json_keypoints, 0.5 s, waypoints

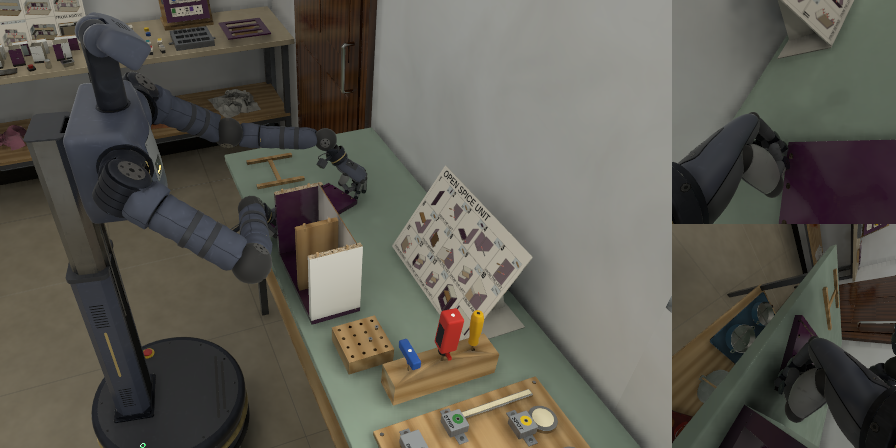R 442 44 872, 58 -11 -81, -9 98 -20, 0, tips 21 43 80, 18 41 122, 6 43 74, -10 40 66, -22 38 60. L 700 209 875, -1 -2 -100, -89 45 0, 0, tips 21 -44 80, 17 -53 126, 6 -43 74, -10 -40 66, -23 -39 60. Base. Camera 315 -1397 2086, 15 76 -63, 98 -19 1
{"right": {"points": [372.0, 56.8, 968.8, 442.5, 33.8, 873.9, 440.7, 53.3, 869.9], "thumb": [20.8, 43.3, 80.5], "index": [18.4, 41.1, 122.0], "middle": [6.2, 43.5, 74.3], "ring": [-9.7, 40.1, 66.4], "little": [-22.3, 38.5, 60.1]}, "left": {"points": [701.5, 210.9, 995.0, 691.0, 213.6, 875.1, 708.8, 204.6, 875.0], "thumb": [21.3, -44.0, 80.4], "index": [16.6, -52.9, 126.0], "middle": [6.3, -43.1, 74.1], "ring": [-10.3, -40.5, 66.1], "little": [-22.5, -38.9, 59.7]}, "base": [0.0, 0.0, 0.000]}

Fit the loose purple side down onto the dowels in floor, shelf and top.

{"right": {"points": [377.4, 57.9, 974.2, 448.7, 35.3, 879.9, 446.9, 54.8, 875.9], "thumb": [21.3, 44.6, 80.7], "index": [15.9, 53.6, 126.0], "middle": [5.8, 43.5, 73.9], "ring": [-9.7, 40.1, 66.3], "little": [-21.8, 38.4, 60.7]}, "left": {"points": [699.5, 207.3, 998.9, 688.0, 209.7, 879.0, 705.8, 200.5, 878.8], "thumb": [21.3, -44.1, 80.5], "index": [16.8, -47.0, 124.2], "middle": [6.4, -43.1, 74.0], "ring": [-10.2, -39.9, 66.7], "little": [-22.7, -39.0, 60.1]}, "base": [0.1, 0.0, 0.000]}
